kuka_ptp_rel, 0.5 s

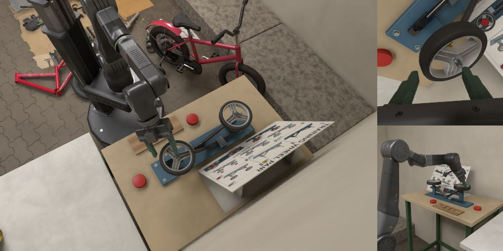R joints 33 23 67 -2 53 39, 534 -398 164, 49 -35 -80, 85 38 35, 68. Torso joints 242. Camera 688 -628 964, -13 40 -91, 93 36 3

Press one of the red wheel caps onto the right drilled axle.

PTP_REL {A1 6.34, A2 1.04, A3 0.35, A4 7.28, A5 -0.12, A6 38.76}
